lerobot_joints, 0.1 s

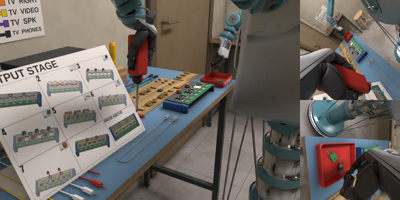R joints 74 70 -96 93 116 -47 -133, 458 -339 71, 57 9 -82, -53 80 -29, 7, tips 18 31 106, 18 61 108, 7 45 66. L joints 43 101 -42 133 118 -50 -58, 327 303 248, 17 3 -99, -18 98 0, 35, tips 2 -13 123, 22 -61 125, 3 -66 126. Torso joints 343. Base. Camera -214 893 453, 61 -70 -37, -76 -65 -1
{"right_j1.pos": 74.0, "right_j2.pos": 69.8, "right_j3.pos": -95.6, "right_j4.pos": 93.4, "right_j5.pos": 116.5, "right_j6.pos": -47.2, "right_j7.pos": -133.3, "right_grip.pos": 8, "right_thumb_x.pos": 18.0, "right_thumb_y.pos": 30.6, "right_thumb_z.pos": 106.4, "right_index_x.pos": 18.5, "right_index_y.pos": 61.3, "right_index_z.pos": 108.1, "right_middle_x.pos": 6.6, "right_middle_y.pos": 44.5, "right_middle_z.pos": 65.5, "left_j1.pos": 42.5, "left_j2.pos": 100.7, "left_j3.pos": -42.0, "left_j4.pos": 132.8, "left_j5.pos": 118.1, "left_j6.pos": -49.8, "left_j7.pos": -58.4, "left_grip.pos": 37, "left_thumb_x.pos": 2.0, "left_thumb_y.pos": -13.4, "left_thumb_z.pos": 122.7, "left_index_x.pos": 22.1, "left_index_y.pos": -61.2, "left_index_z.pos": 124.7, "left_middle_x.pos": 3.0, "left_middle_y.pos": -65.9, "left_middle_z.pos": 125.6, "t1.pos": 343.3, "forward.pos": 0.0, "left.pos": 0.0, "turn_left.pos": 0.0}

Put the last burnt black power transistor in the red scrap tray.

{"right_j1.pos": 71.7, "right_j2.pos": 68.5, "right_j3.pos": -95.6, "right_j4.pos": 91.5, "right_j5.pos": 116.9, "right_j6.pos": -45.6, "right_j7.pos": -135.0, "right_grip.pos": 4, "right_thumb_x.pos": 17.8, "right_thumb_y.pos": 31.9, "right_thumb_z.pos": 105.3, "right_index_x.pos": 18.9, "right_index_y.pos": 58.0, "right_index_z.pos": 106.8, "right_middle_x.pos": 6.6, "right_middle_y.pos": 44.1, "right_middle_z.pos": 65.8, "left_j1.pos": 42.6, "left_j2.pos": 100.7, "left_j3.pos": -41.8, "left_j4.pos": 132.9, "left_j5.pos": 118.0, "left_j6.pos": -49.9, "left_j7.pos": -58.2, "left_grip.pos": 21, "left_thumb_x.pos": 7.2, "left_thumb_y.pos": -38.5, "left_thumb_z.pos": 118.6, "left_index_x.pos": 21.1, "left_index_y.pos": -49.2, "left_index_z.pos": 120.0, "left_middle_x.pos": 3.2, "left_middle_y.pos": -56.7, "left_middle_z.pos": 122.3, "t1.pos": 343.3, "forward.pos": -0.1, "left.pos": 0.0, "turn_left.pos": 0.0}
